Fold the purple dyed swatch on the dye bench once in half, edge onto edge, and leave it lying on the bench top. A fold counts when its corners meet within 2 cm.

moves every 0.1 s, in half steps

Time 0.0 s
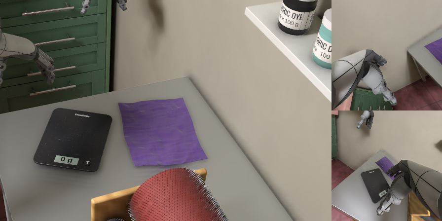C540 R434701510500600500589500546104t509490633i525612635m507613635r489613631e382690428 L474709611500600500411500454104t509510633i525388635m506387635r489387631e391656664

R497498501 L497498501
Ri499500500m500498500
Ri497500500m499479498r500489501
Ri494500500m498453484r499455493
Ri493500499m500443458r499438468
Rm501461455r500450443
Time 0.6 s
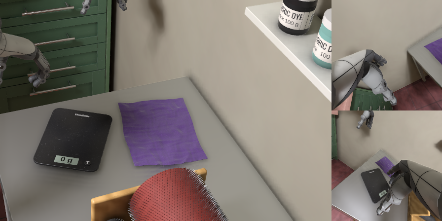C540 R435701510500600500589500546081t509490633i519612635m505562615r488565620e382690428 L474709611500600500411500454104t509510633i525388635m506387635r489387631e391656664

Rm502485469r500478452
Rr501496479
Rm500499493r501500493
hold
Rm500500497
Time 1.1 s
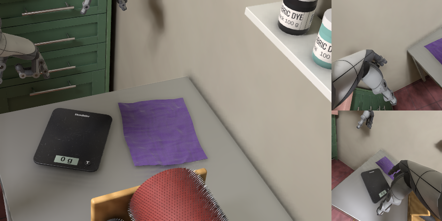C540 R435701510500600500589500546073t509490633i517612634m506547581r489543572e382690428 L474709611500600500411500454104t509510633i525388635m506387635r489387631e391656664

R497498501t501503501i500493502
R506502501500504500500t501507501i500490502
R521510500500510500500t502509501i500488501
R546522501500518500500t502510500i500489500
R569534500500526500500t502509500i500490500
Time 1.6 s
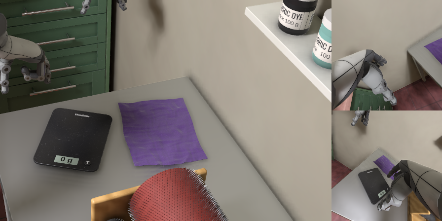C540 R439704510499600500592501540056t510500634i517598636m507547580r489543572e383688428 L474709611500600500411500454104t509510633i525388635m506387635r489387631e391656664

R592544500499536497500t502509500i500490500
R608552497499542497500t502509500i500490500
R614554498499546497500t502510500i500490500
R616556499499546497500t502510500i500490500e560384544
R613556500500544496500t502509500i500495500e564346569
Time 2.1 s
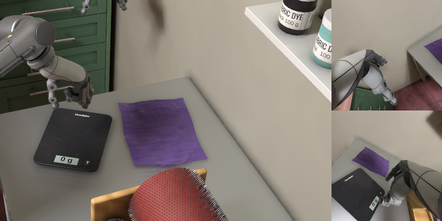C540 R467717509498600499600502505032t513515634i517581636m507547580r489543572e395669434 L474709611500600500411500454104t509510633i525388635m506387635r489387631e391656664

R611554495500544496500t501508500i499496500e569314609
R602550494500542496500t500502499i500492498r500500499e576328638
R593554498500540496500t500497500i500498500r501500500e584384647
R583556499500536496500t500499500i500501500
R576558500500534496500t500503500i500498500
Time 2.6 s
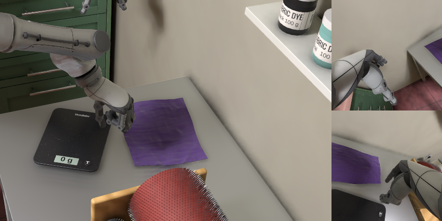C540 R493732508499600499595501470026t513519634i517577635m507547580r490543571e414635465 L474709611500600500411500454104t509510633i525388635m506387635r489387631e391656664

R569558500500532496500t502518497i502483496m500500498r500501498e572514599 L497498498
R562556501502530497500t500502500i499501500m500501500r499500500e565532583
R547546502501524498500t500498501i499507501m500500501e550532565
R531530502501516498500r500500501
R515514502499510497500
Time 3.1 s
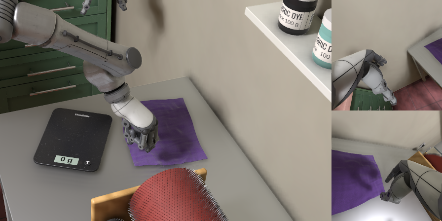C540 R508745508500600500586500449021t514525634i516576635m507547580r489543571e428639483 L474709611500600500411500454104t509510633i525388635m506387635r489387631e391656664

R503502499499504497500t500499500
hold
hold
hold
R496498502
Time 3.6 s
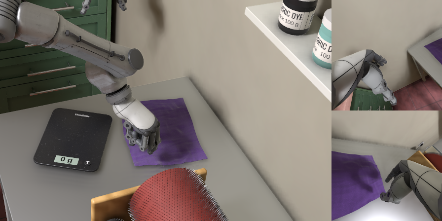C540 R508746508501600499585499448022t514524634i516577635m507547580r489544571e429640485 L474709611500600500411500454104t509510633i525388635m506387635r489387631e391656664

hold
R495490497
R491478488498502499500
R485466478498504499500
R481454469498506499500
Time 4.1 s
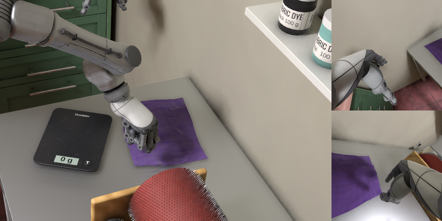C540 R507742505501600499584498446022t514524634i516577635m507547580r489544571e427638482 L474709611500600500411500454104t509510633i525388635m506387635r489387631e391656664

R473442462498508499500e469486453
R466436455497510498500e460488440
R457436455498510499500
R449440457497508501500
R441444462499508502500
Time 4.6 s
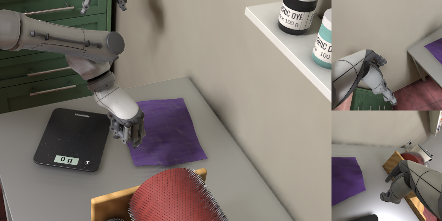C540 R497726494502600497580497440022t514524634i516577635m507547580r489544571e415635465 L474709611500600500411500454104t509510633i525388635m506387635r489387631e391656664

R435452468501508503500
R432462477502506504500
R431472493505502503500
R433480508505498503500
R435486521505494503500
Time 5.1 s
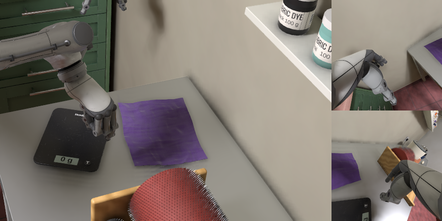C540 R481719492501600502579500439022t514524634i516577635m507547580r489544571e402649444 L474709611500600500411500454104t509510633i525388635m506387635r489387631e391656664

R441490531505492503500e492572466
R445492540503490502500e501578473
R452492548504488500500e514578487
R458494550504488498500e519576495
R462492550504488498500e524570502
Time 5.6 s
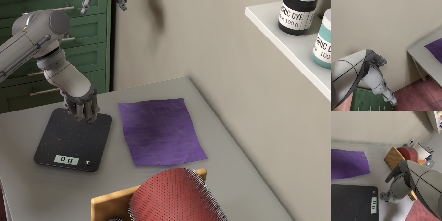C540 R469717503502600506584501446022t514524634i516577635m507547580r489544571e403670438 L474709611500600500411500454104t509510633i525388635m506387635r489387631e391656664

R467490546504490498500e526560508
R474488541504490498500e527554513
R481492533502492497500e524542514
R484494523501494498500e521534512
R490494513
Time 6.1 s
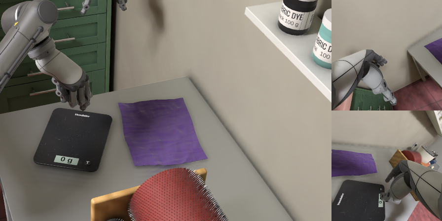C540 R465716512504600508588500452022t514524634i516577635m507547580r489544571e408682440 L474709611500600500411500454104t509510633i525388635m506387635r489387631e391656664

R494496506500498500500
hold
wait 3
R496496500
hold
R496496500
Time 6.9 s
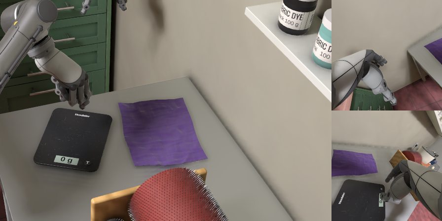C540 R464715512504600508588500453022t514524634i516577635m507547580r489544571e409682441 L474709611500600500411500454104t509510633i525388635m506387635r489387631e391656664

hold
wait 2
R504504500e502496501
R516512500e504486505
R536524498497502501500e511484509
R553536496
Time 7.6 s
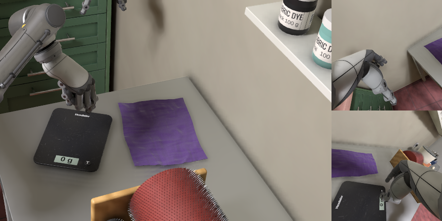C540 R470719511503600506588500452022t514524634i516577635m507547580r489544571e409680441 L474709611500600500411500454104t509510633i525388635m506387635r489387631e391656664

R570546494497502501500
R580554493497502501500
R582556494496504500500 L497498501
R582556494496504500500
R581556496496504500500
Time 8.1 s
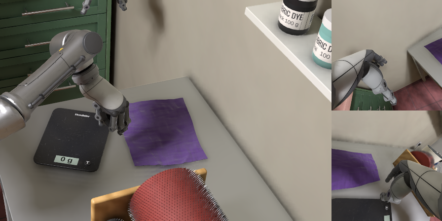C540 R491734509501600503586501450022t514524634i516577635m507547580r489544571e417690447 L474709611500600500411500454104t509510633i525388635m506387635r489387631e391656664

R581556496496502500500e534558540
R575550497496502500500e534550542
R566544497497502498500e528544539
R546532496497502498500
R526520499
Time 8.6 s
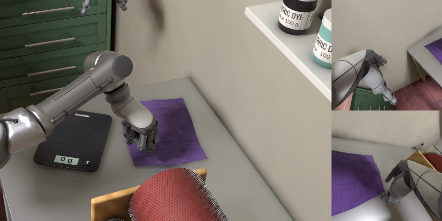C540 R507745507499600500585500448022t514524634i516577635m507547580r489544571e425701456 L474709611500600500411500454104t509510633i525388635m506387635r489387631e391656664

R512506500
hold
hold
hold
R498512499
R500526500
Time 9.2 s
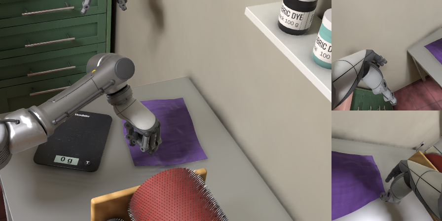C540 R509747507500600500586500448022t514524634i516577635m507547580r489544571e425702457 L474709611500600500411500454104t509510633i525388635m506387635r489387631e391656664

R501536498
R501538498
R498536499
R496526500
R496512500
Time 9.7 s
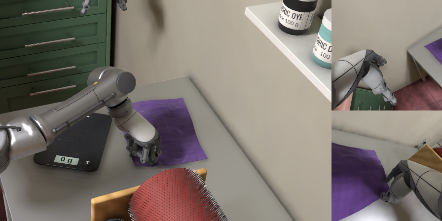C540 R509756507500600500586500448022t514524634i516577635m507547580r489544571e425706457 L474709611500600500411500454104t509510633i525388635m506387635r489387631e391656664

R497502501
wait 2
Rt500502500i499499500
Rt501505500i500496500
hold
Rt501505500i500495500
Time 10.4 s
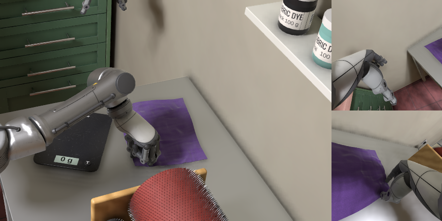C540 R509756507500600500586500448018t515527634i516575635m507547580r489544571e424706457 L474709611500600500411500454104t509510633i525388635m506387635r489387631e391656664

Rt501504500i500495500
Rt501504500i500495500
Rt500504500i500495500
Rt500504500i500494500
Rt501504500i501494500
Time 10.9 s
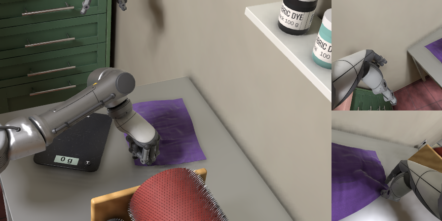C540 R509756507501600500586499448010t516532634i516570636m507547580r489544571e424706457 L474709611500600500411500454104t509510633i525388635m506387635r489387631e391656664

Rt501504500i501493500
Rt501504500i501492499
Rt501504500i501492499
Rt501504500i501493499
Rt501504500i501495500
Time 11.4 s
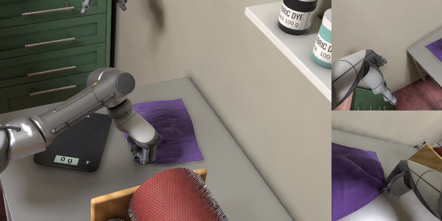C540 R509756507501600500586499448000t516538634i517561635m507547580r489544571e424706457 L474709611500600500411500454104t509510633i525388635m506387635r489387631e391656664

Rt501504500i501496500
Rt501504500i501496500 L497498501
Rt500504500i500495499
Rt501505500i500495499
Rt501506500
